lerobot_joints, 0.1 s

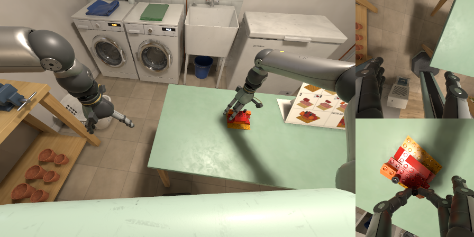R joints 87 42 -110 69 -69 7 -5, 602 -363 897, -1 2 -100, -56 83 2, 10, tips 0 -14 144, 23 83 143, 0 13 146, -23 77 145. L joints 122 50 -122 129 -72 12 -105, 421 242 1059, 0 0 -100, 0 -100 0, 126, tips 0 76 145, 23 -74 147, 0 -74 147, -23 -74 147. Torso joints 815. Base. Camera 126 -3 1529, 56 -2 -83, -4 -100 0
{"right_j1.pos": 87.5, "right_j2.pos": 42.3, "right_j3.pos": -110.0, "right_j4.pos": 69.2, "right_j5.pos": -68.7, "right_j6.pos": 6.7, "right_j7.pos": -5.5, "right_grip.pos": 8, "right_thumb_x.pos": 0.0, "right_thumb_y.pos": -14.5, "right_thumb_z.pos": 143.8, "right_index_x.pos": 23.0, "right_index_y.pos": 83.3, "right_index_z.pos": 143.2, "right_middle_x.pos": 0.0, "right_middle_y.pos": 13.0, "right_middle_z.pos": 145.7, "right_ring_x.pos": -23.0, "right_ring_y.pos": 77.4, "right_ring_z.pos": 145.0, "left_j1.pos": 122.4, "left_j2.pos": 49.7, "left_j3.pos": -122.2, "left_j4.pos": 128.6, "left_j5.pos": -72.3, "left_j6.pos": 11.9, "left_j7.pos": -105.1, "left_grip.pos": 100, "left_thumb_x.pos": 0.0, "left_thumb_y.pos": 75.7, "left_thumb_z.pos": 144.9, "left_index_x.pos": 23.0, "left_index_y.pos": -74.0, "left_index_z.pos": 146.5, "left_middle_x.pos": 0.0, "left_middle_y.pos": -74.0, "left_middle_z.pos": 146.5, "left_ring_x.pos": -23.0, "left_ring_y.pos": -74.0, "left_ring_z.pos": 146.5, "t1.pos": 814.7, "forward.pos": 0.0, "left.pos": 0.0, "turn_left.pos": 0.0}

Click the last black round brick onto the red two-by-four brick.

{"right_j1.pos": 87.4, "right_j2.pos": 42.0, "right_j3.pos": -110.1, "right_j4.pos": 68.8, "right_j5.pos": -68.7, "right_j6.pos": 6.8, "right_j7.pos": -5.6, "right_grip.pos": 0, "right_thumb_x.pos": 0.0, "right_thumb_y.pos": -3.8, "right_thumb_z.pos": 139.7, "right_index_x.pos": 23.0, "right_index_y.pos": 82.9, "right_index_z.pos": 143.4, "right_middle_x.pos": 0.0, "right_middle_y.pos": -4.7, "right_middle_z.pos": 138.0, "right_ring_x.pos": -23.0, "right_ring_y.pos": 77.1, "right_ring_z.pos": 145.2, "left_j1.pos": 122.4, "left_j2.pos": 49.7, "left_j3.pos": -122.2, "left_j4.pos": 128.5, "left_j5.pos": -72.3, "left_j6.pos": 11.9, "left_j7.pos": -105.1, "left_grip.pos": 100, "left_thumb_x.pos": 0.0, "left_thumb_y.pos": 75.7, "left_thumb_z.pos": 144.9, "left_index_x.pos": 23.0, "left_index_y.pos": -74.0, "left_index_z.pos": 146.5, "left_middle_x.pos": 0.0, "left_middle_y.pos": -74.0, "left_middle_z.pos": 146.5, "left_ring_x.pos": -23.0, "left_ring_y.pos": -74.0, "left_ring_z.pos": 146.5, "t1.pos": 814.5, "forward.pos": 0.1, "left.pos": 0.1, "turn_left.pos": 0.0}
